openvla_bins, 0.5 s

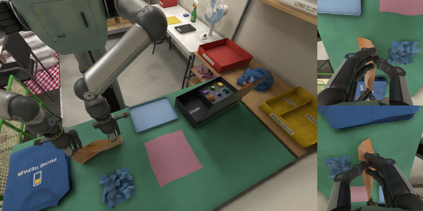R -390 194 666, 1 59 81, -36 -75 55, 1, tips 0 -16 143, 23 -5 144, 0 2 145, -23 -6 144. L -218 138 695, 0 59 81, 36 76 -55, 0, tips 0 16 143, 23 6 144, 0 -1 147, -23 5 144. Base. Camera 820, 0 -59 -81

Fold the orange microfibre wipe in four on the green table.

140 167 129 128 128 128 0 128 128 128 128 128 128 128 128 128 128 128 128 139 165 129 128 128 128 0 128 128 128 128 128 128 128 128 128 128 128 128 128 128 128
